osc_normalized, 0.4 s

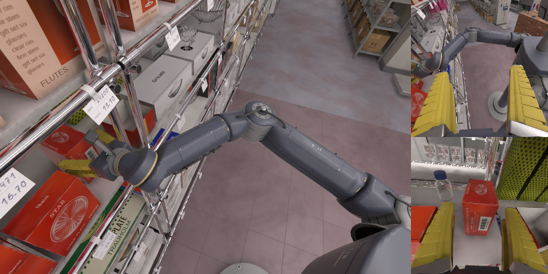R 744 253 153, 89 35 -28, 36 -93 0, 96. L 290 294 333, 22 -89 -40, -97 -25 3, 110. Camera 281 255 635, 43 -47 -77, -69 -72 5

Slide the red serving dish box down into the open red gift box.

[0.007, 0.003, -0.109, -0.009, 0.005, 0.008, -0.74, 0.000, 0.000, 0.000, 0.000, 0.000, 0.000, -1.00]
